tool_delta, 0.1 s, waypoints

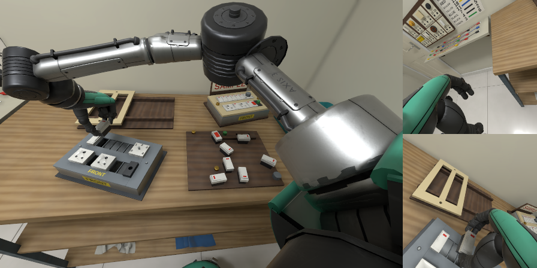R -268 321 352, 0 100 0, 16 0 99, 40, tips 15 19 124, 23 74 125, 6 74 125, -10 43 56, -22 42 51. L -633 240 -91, 0 100 0, 57 0 -82, 55, tips 15 -12 124, 24 -81 126, 6 -82 125, -10 -40 66, -21 -39 60. Base. Head -35 37. Camera 435, 6 68 73, 100 -8 0

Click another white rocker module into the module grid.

R515496513500500507486t501512498i499494499m500494499r500499500l501500500 L501501500500500500501t500501500m500499500r500500500l500500500 B500499500
